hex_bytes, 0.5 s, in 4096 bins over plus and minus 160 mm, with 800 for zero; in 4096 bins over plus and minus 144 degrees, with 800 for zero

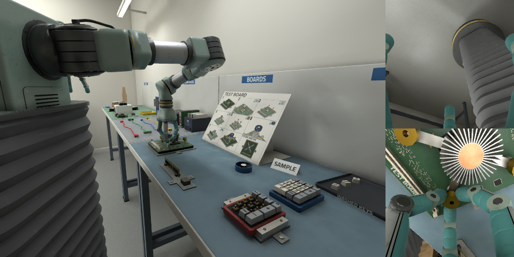R -120 245 853, 0 100 1, 86 1 -51, 15, tips 0 -13 146, 15 8 146, -13 8 146. L -554 17 861, 0 100 0, 100 0 -1, 142, tips 0 82 147, 71 -41 147, -71 -41 147. Base. Camera 300, 0 22 97, 100 1 0

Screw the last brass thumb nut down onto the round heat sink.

80380C81180C838800FFF8007F380D80F81480C800800800800800800800800800000800800800800800800800800800800800800
